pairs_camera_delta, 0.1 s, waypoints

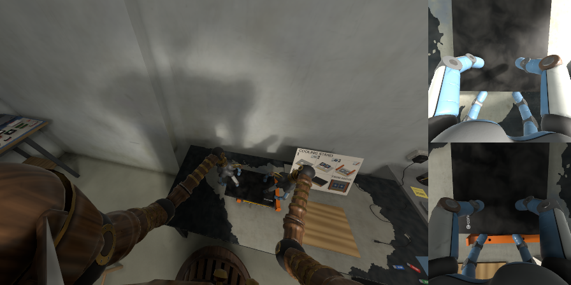R 390 316 988, -39 55 74, 81 -18 56, 101, tips 0 -59 179, 60 0 179, 0 61 179, -60 1 179. L 128 262 1035, 37 69 62, 47 43 -77, 100, tips 0 60 179, 60 0 179, 0 -60 179, -61 -1 179. Base. Camera 1051, 0 -68 -74

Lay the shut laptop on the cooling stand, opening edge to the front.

R: position x=+50 y=-4 z=+10 rotation rx=+0.7 ry=-1.6 rz=+0.3 grip=-15 thumb thumb_x=+0 thumb_y=+1 thumb_z=+0 index index_x=+0 index_y=+0 index_z=+0 middle middle_x=+17 middle_y=-23 middle_z=-6 ring ring_x=+22 ring_y=-20 ring_z=-6 | L: position x=+75 y=+7 z=+0 rotation rx=-0.5 ry=+3.4 rz=-0.1 grip=-14 index index_x=+0 index_y=+0 index_z=+0 middle middle_x=+16 middle_y=+20 middle_z=-6 ring ring_x=+25 ring_y=+20 ring_z=-7 | base forward=+0 left=+0 turn_left=+0.0
